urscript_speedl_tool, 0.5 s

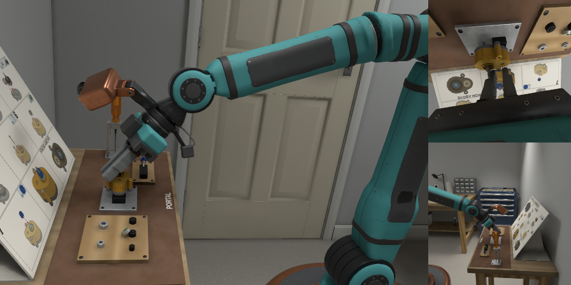R -164 367 726, -63 74 -24, 36 0 -93, 12. Camera 433, 4 36 93, 99 -11 0

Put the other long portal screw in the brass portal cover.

speedl(in_tool([-0.019, -0.021, -0.046, 0.05, 0.00, 0.05]), a=5)
rq_move(226)
